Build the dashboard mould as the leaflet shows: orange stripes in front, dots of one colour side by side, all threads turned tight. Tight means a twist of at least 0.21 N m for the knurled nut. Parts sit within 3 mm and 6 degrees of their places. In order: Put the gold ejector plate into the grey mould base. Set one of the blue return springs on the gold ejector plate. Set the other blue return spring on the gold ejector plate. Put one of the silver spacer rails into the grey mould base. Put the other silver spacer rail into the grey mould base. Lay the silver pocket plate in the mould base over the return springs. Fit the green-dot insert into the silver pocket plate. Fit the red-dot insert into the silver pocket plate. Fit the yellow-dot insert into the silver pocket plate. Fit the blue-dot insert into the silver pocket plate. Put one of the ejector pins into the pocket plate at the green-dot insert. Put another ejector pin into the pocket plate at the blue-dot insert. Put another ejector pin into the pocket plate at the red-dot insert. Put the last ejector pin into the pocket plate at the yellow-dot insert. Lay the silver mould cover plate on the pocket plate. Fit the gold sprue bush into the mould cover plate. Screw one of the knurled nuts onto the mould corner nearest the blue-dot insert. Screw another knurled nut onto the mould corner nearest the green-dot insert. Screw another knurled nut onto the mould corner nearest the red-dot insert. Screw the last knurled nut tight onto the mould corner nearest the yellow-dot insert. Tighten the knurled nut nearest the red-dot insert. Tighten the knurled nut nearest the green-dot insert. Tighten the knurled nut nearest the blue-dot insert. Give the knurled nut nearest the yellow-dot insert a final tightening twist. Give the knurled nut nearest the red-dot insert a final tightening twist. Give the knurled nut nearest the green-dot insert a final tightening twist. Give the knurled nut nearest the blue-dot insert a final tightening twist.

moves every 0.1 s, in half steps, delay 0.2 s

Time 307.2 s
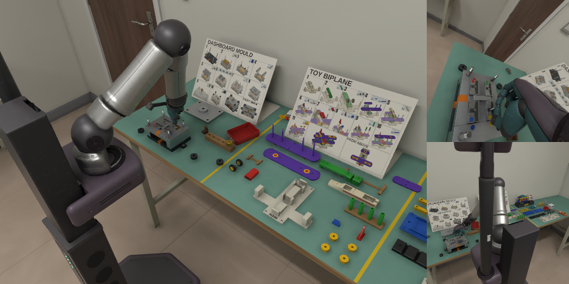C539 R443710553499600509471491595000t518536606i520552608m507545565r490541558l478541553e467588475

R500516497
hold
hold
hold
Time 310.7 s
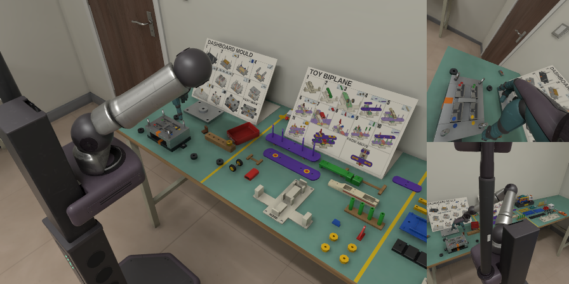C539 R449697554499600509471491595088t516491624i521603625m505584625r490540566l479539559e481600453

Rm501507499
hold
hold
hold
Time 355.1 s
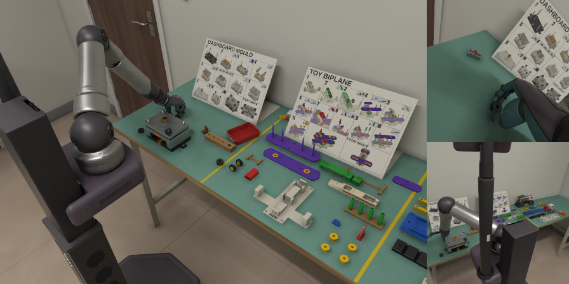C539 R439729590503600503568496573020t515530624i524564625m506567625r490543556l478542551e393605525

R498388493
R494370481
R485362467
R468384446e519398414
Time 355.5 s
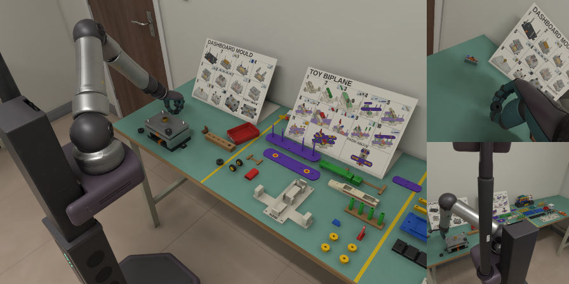C539 R439719590503600503569495573020t515530624i523564625m506567625r490543556l478542551e395597521

R453422423e474422424
R446470415e444454448
R451510422e432486475
R468526442e442504494
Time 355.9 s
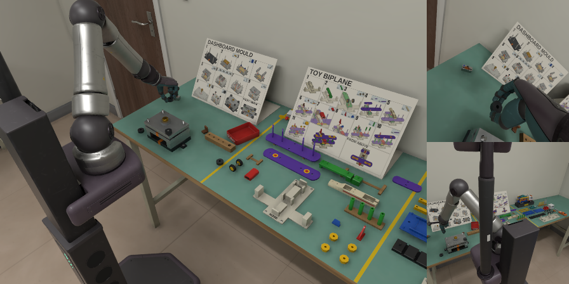C539 R435699583503600503569495573020t515530624i523564625m506567625r490543556l478542551e401579507

R483522465
R495510484
hold
hold
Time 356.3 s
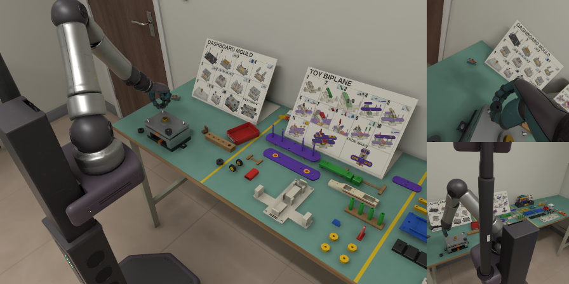C539 R428701572503600503568496573020t515530624i523564625m506567625r490543556l478542551e391577504

hold
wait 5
R500498500
hold
hold
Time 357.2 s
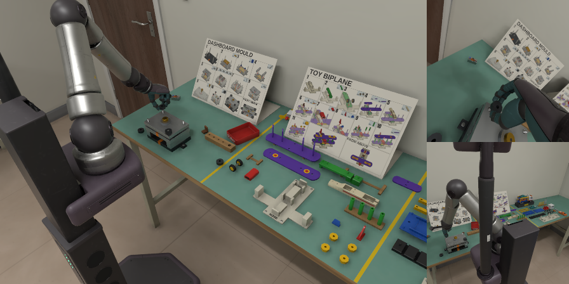C539 R428702572503600503568496573020t515530624i523564625m506567625r490543556l478542551e390577504

hold
hold
R500502497501500498500
R498506499
R498510499
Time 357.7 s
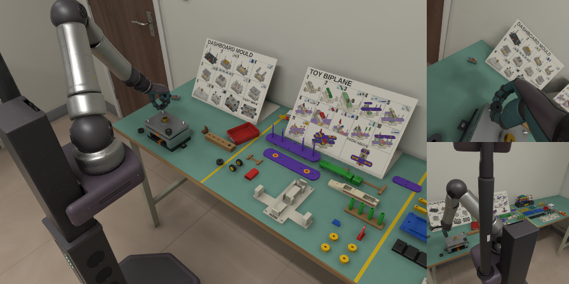C539 R428702572503600503568496573020t515530624i523564625m506567625r490543556l478542551e391577504

R498510499
R500512497
R500512497
R501514496
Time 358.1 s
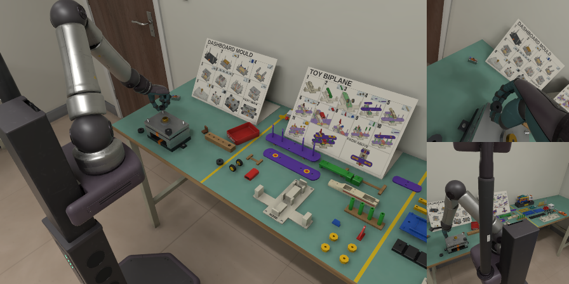C539 R428703573504600503568495573020t515530624i523564625m506567625r490543556l478542551e389579505

R500514497
R500512497
hold
hold
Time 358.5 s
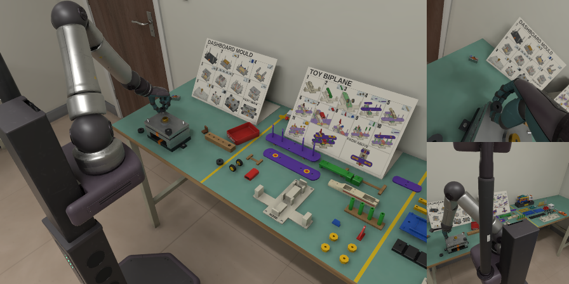C539 R428706572504600503568495573020t515530624i523564625m506567625r490543556l478542551e389580507

hold
Rt500514496m500492497
R501500496t500507498i500497499m500496499
Rt500499500i500501500m500501500
R502500497t500498500i500503500m500503500
R507498500t500496500i500504500m500504500
R511498508t500492500i500508500m500507500r500498502l500499501
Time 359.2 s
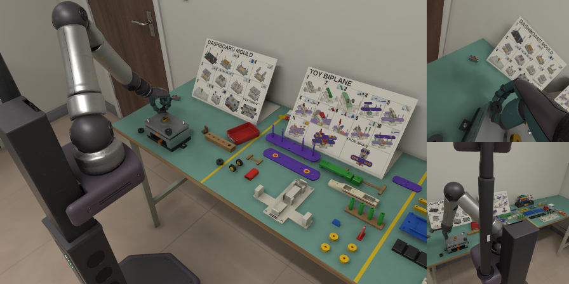C539 R428706572504600503568495573023t515529624i524565626m506568625r490543556l478542551e389581507

R508496523502500501500t500492500i500506500m500503500r500498506l501498505
R503498537t500494500r500500505l500499503
R511498546r500499503l500498505
R527498545r500500502l500499504e529516521
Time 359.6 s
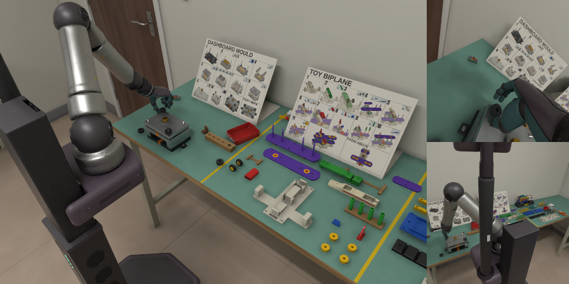C539 R429706575503600503568495573039t515519625i524572626m506573625r490541560l479540554e390581508

R546498529t499504499e531514518
R554498508t498506499r499500503e520510513
R547498480t496508499l501500501e506502502
R531498455t493506499r500500502e503492492
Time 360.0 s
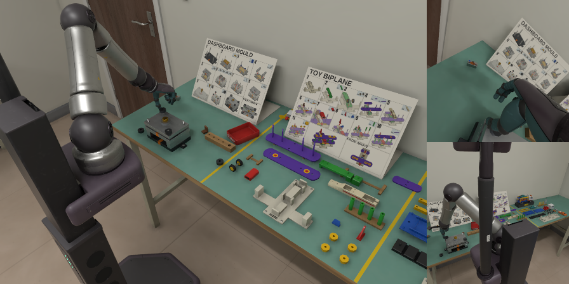C539 R433706582503600504568495573042t520516625i524572626m506573625r490541563l478539558e393584511

R503500442t492501500r500500502e502482484
R473500445t493497501e500478480
R453502463t495494501e485486484
R443502486t499492501e470496490
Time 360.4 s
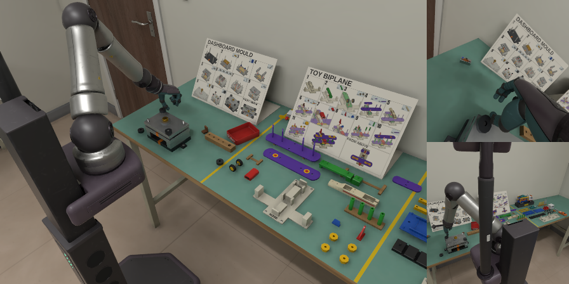C539 R438706576503600504569495572030t514528623i524572626m506573625r490541566l479539559e395583511

R453502513t502492501e467508501
R468500533t506494502
R497500548t509498501
R524498548t509503501
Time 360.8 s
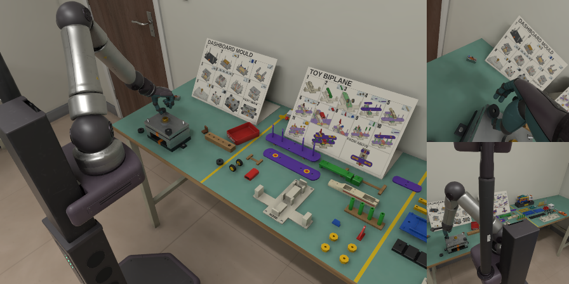C539 R430706575503600504568495573040t507518624i524572626m506573625r490541566l479539559e392581508

R546498532t507507500
R554498508t503510499
R545498479t499511499
R531498455t495508499e508490493
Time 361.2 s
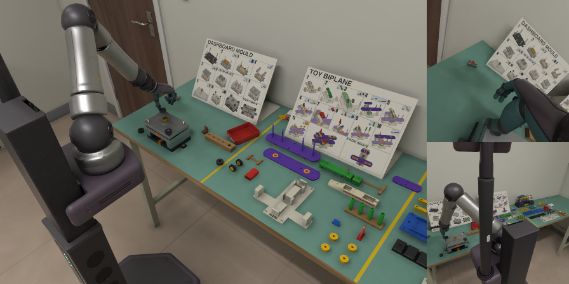C539 R433707582503600504568495573043t520515625i524572626m506573625r490541566l479539559e394584511

R499500444t493503500e507480483
R475500447t492498500e507476480
R453500463t494493501e487486483
R443502483t497489502e472494491
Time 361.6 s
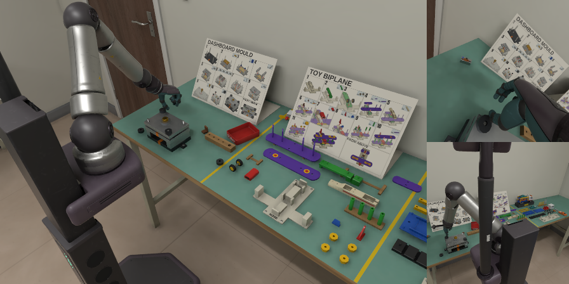C539 R437706575503600504569495572026t515532623i524572626m506573625r490541566l479539559e396582510

R449502512t501487502e467508501
R466502537t507489502
R496500549t510496501
R524498548t509502500
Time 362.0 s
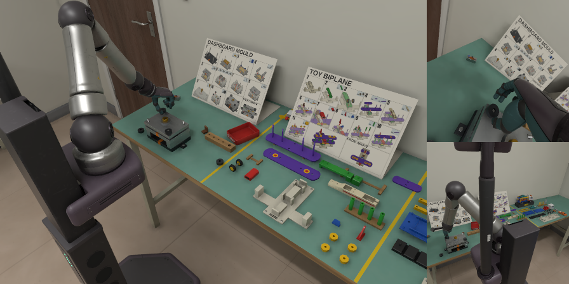C539 R430707574503600504568495573040t507518624i524572626m506573625r490541566l479539559e393581509

R546498529t505505500
R552498506t501506500
R544498478500500500500t498505500
R528498456t495505499e513488492
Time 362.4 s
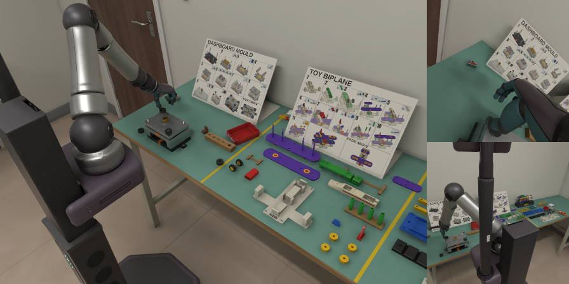C539 R433707582503600504568495573041t520517625i524572626m506573625r490541566l479539559e395584511

R502500444t493502499
R473500445t492497500
R453502463t493492501
R442502484t497489502
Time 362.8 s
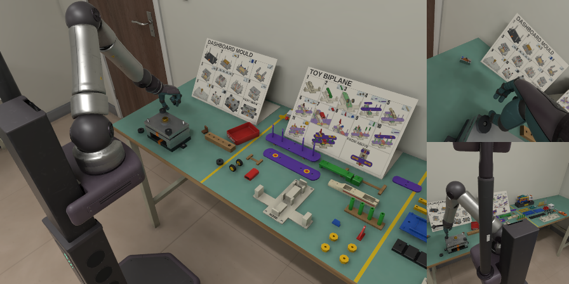C539 R438706576503600504569495572028t517530623i524572626m506573625r490541566l479539559e397582511

R451502513t501488502
R467502535t506492502
R497500548t508498501
R523500547t508503500
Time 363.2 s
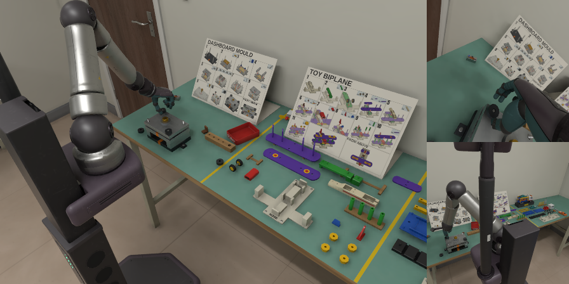C539 R430707575503600504569495573041t508517624i524572626m506573625r490541566l479539559e395581509

R545498530t505506500
R552498506t501509499
R545498479t498510499e502502501
R529498457500500500500t494508499e490494493
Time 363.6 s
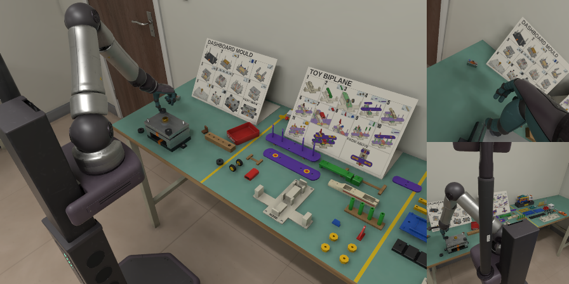C539 R433707582503600503568495573044t520514625i524572626m506573625r490541566l479539559e396583512

R500500443t492503500e488486486
R473500445t492498500
R451502462t494494501
R442502484t497490501
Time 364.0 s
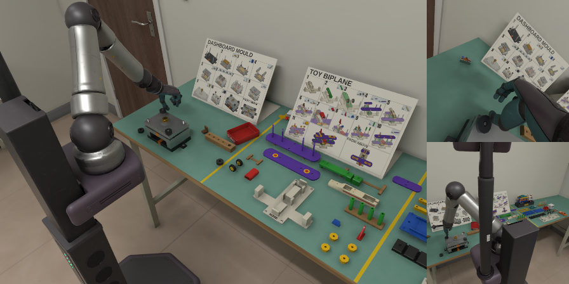C539 R438707576503600504569495572028t516530623i524572626m506573625r490541566l479539559e397583511

R451500513t501489502
R467500535t506491502
R497500548t509497501
R523498547t510503500
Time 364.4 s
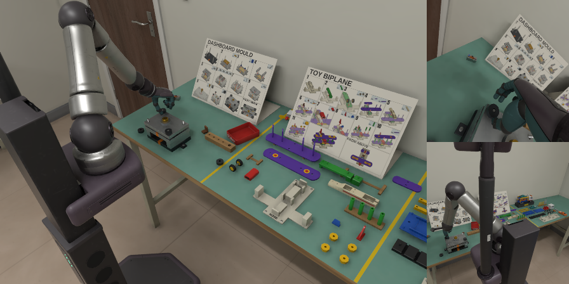C539 R430707574503600503569496573040t507518624i524572626m506573625r490541566l479539559e393581509

R545498530t507507500
R553498509t503510499
R545498479t499511499e513500500
R529498457t495509499e513488490
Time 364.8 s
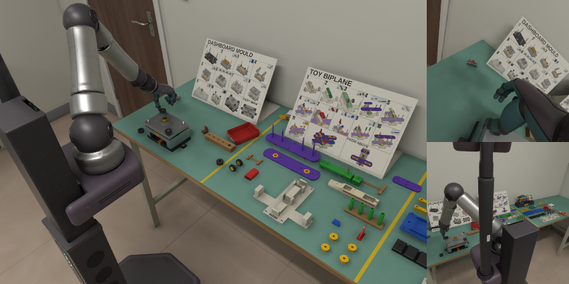C539 R433707582503600503569496573044t521514625i524572626m506573625r490541566l479539559e395584512

R502498444t493504500
R475498447t491498500
R454502461t492493501
R442502484t496490502
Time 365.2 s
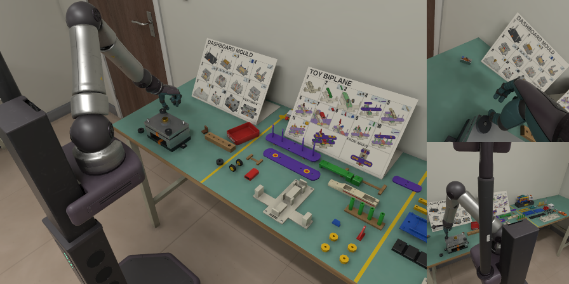C539 R438707576503600504569495572027t518531623i524572626m506573625r490541566l479539559e398582511

R447502511t500486503
R461502533t505483503
R483502547t511480504
R500504550t518481504
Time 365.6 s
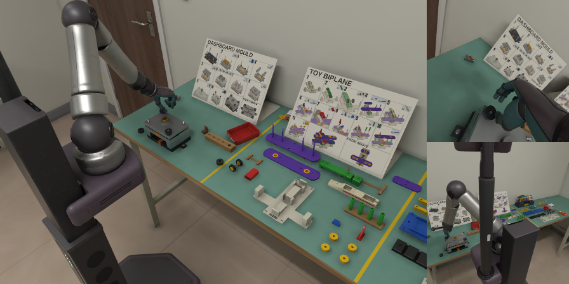C539 R433706574504600503569495572025t502533621i524572626m506573625r490541566l479539559e395581509

R500504544t523486504
R491504536t530493504
Rt536500504
Rt541506504
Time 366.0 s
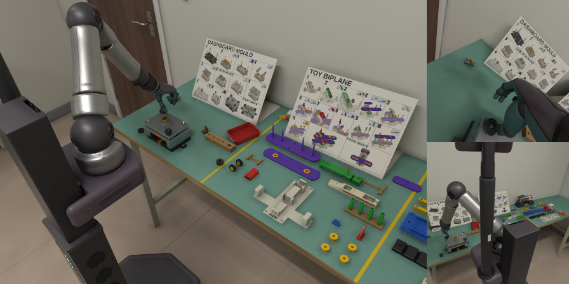C539 R435706581504600502568496573047t492511621i524572626m506573625r490541566l479539559e398583511

Rt542511503
Rt543515502
Rt543518501
Rt542521500
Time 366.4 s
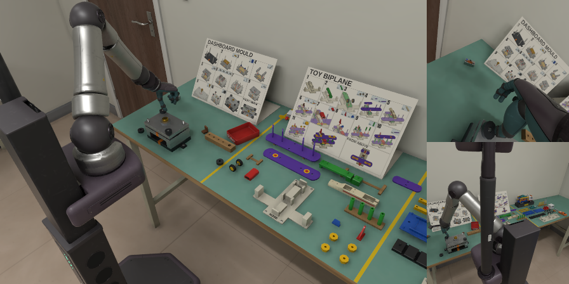C539 R435706581504600501567496574050t495508622i524572626m506573625r490541566l479539559e400583511

R474506518t542524499
Rt541526498
Rt541527497
Rt529513497
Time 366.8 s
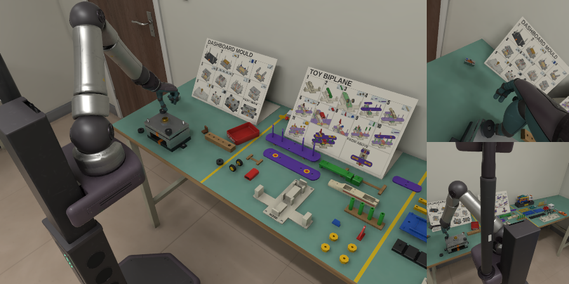C539 R436706581504600501567497574044t497514622i524572626m506573625r490541566l479539559e400583511

Rt492491502i500502500m500501500
R509472484503494500500t481483504i500503500m500503500
R523446469503482500500t483484503
R530440460503476500500t490492501
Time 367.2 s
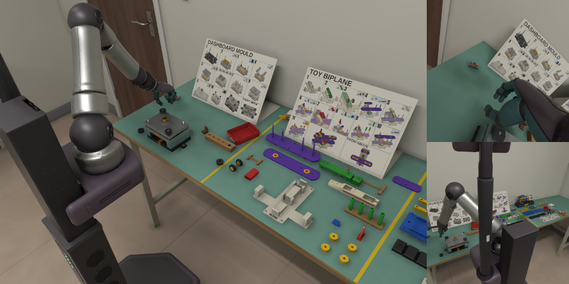C539 R431707584503600503568496573028t529530622i524574626m506573625r490541566l479539559e398584512

R534460451500474500500e548456456
R532482449499476502500e586464461
R534490451499478502500e610470459
R533490452500478500500
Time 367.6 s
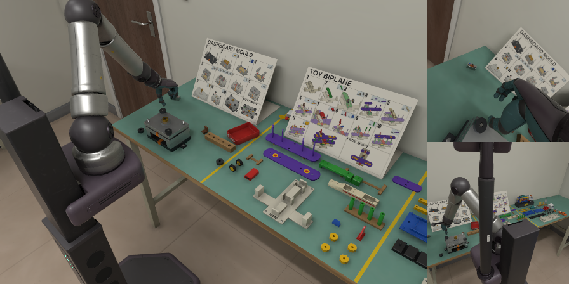C539 R437699578503600504558495581042t515519624i524575626m506576625r490541566l479539559e401577506

R534490451500476500500
R539494444500470500500
R548496436500466500500
R552498429502462501500
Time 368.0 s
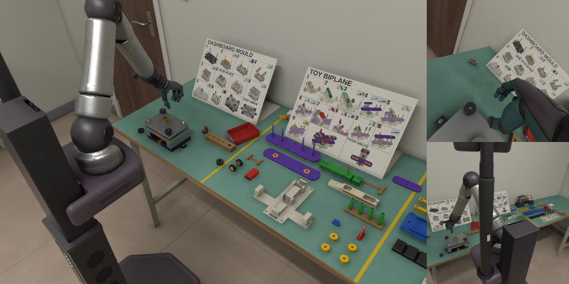C539 R442698570502600504547496588042t515518624i524575626m506576625r490541566l479539559e419572498

R555498426502460501500
R557498423502456501500
R559496420502454501500
R562496416502452501500
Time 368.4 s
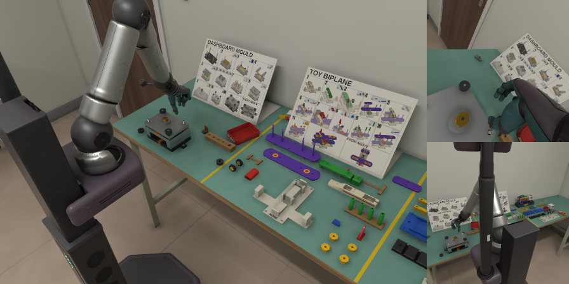C539 R451698559501600504527496596042t515518624i524575626m506576625r490541566l479539559e441572485

R568496411502450501500
R576498404500444500500e606576327
R584498393501438498500e588588321
R591498381503432500500e568596324
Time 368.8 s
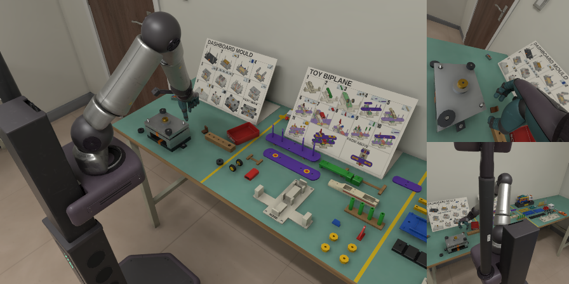C539 R461698545500600504498496600042t515518624i524575626m506576625r490541566l479539559e463579462

R598500371502428501500e550600338
R601506366502428501500e534596366
R595528371499430502500e531596408
R581564391499436502500
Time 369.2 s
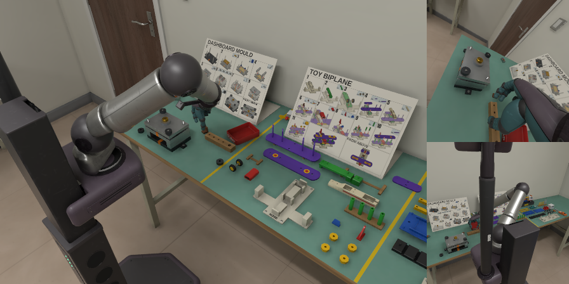C539 R476698525499600505460495592042t515518624i524575626m506576625r490541566l479539559e476593433

R558596418499448502500
R534610451499466502500
R513594475498482499500
R502558491
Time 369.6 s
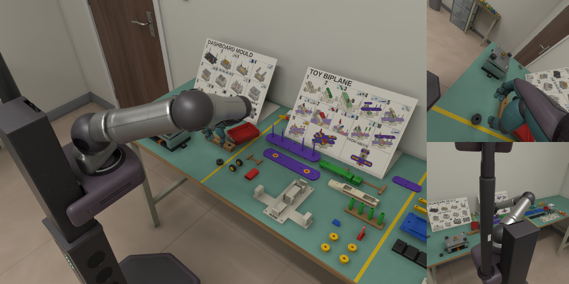C539 R489708508497600504431495572042t515518624i524575626m506576625r490541566l479539559e481610420

R497524498498498499500
hold
hold
hold
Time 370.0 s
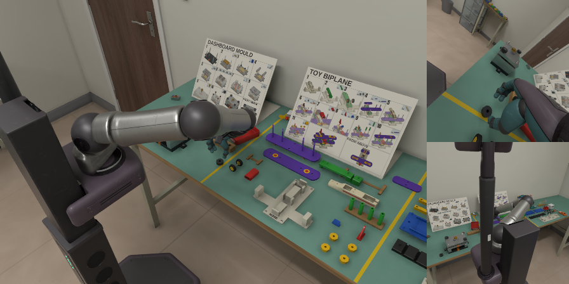C539 R490718506497600504427495568042t515518624i524575626m506576625r490541566l479539559e485619421

R498500499
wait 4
R496498502
hold
hold
hold
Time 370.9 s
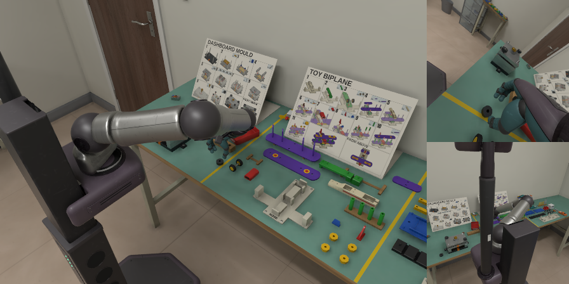C539 R490718506497600503427495569042t515518624i524575626m506576625r490541566l479539559e485619422

hold
R498520499
R497540498
R497552498
R496550499t500506500i500495500m500495500
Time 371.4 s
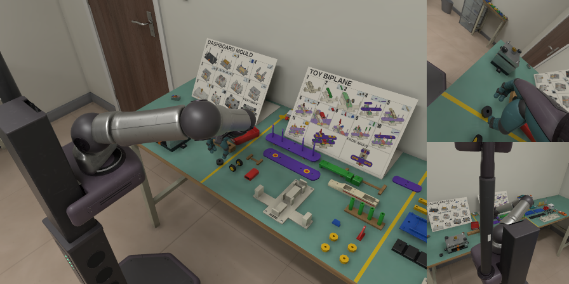C539 R490719506497600503427495569042t515518624i524575626m506576625r490541566l479539559e485619422

R497540500
R498530499i500494500m500495500
R498516499t500504500i500494500m500495500
Ri500494500m500495500
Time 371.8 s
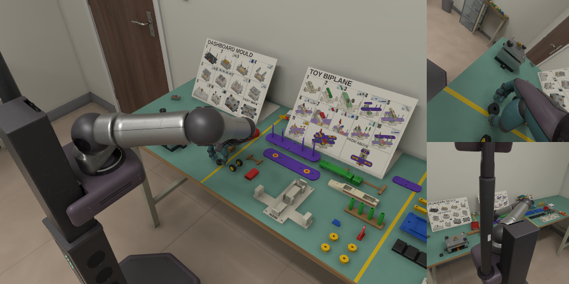C539 R490728506496600503427495569033t515523624i524571626m506571625r490541566l479539559e487625423

Rt500504500i500494500m500495500
Rt500504500i500494500m500495500
Rt500499500i500494500m500498500
Rt500504499i500498499m500498499
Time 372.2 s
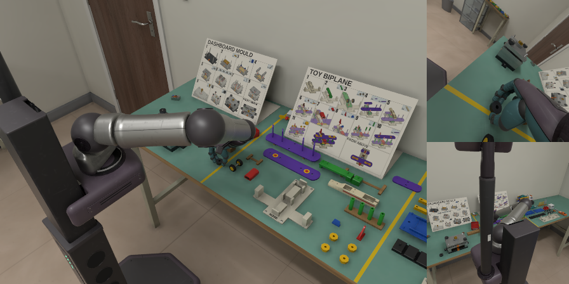C539 R490729506497600503427495569024t515526624i524564626m506566625r490541566l479539559e487626423

Rt501512497i499496498m500496498r500500497l500500498
Rt502519495i499494497m500494497
Rm500493497r500500497l501500497
Rt501517495i498491497m500492497r500500497
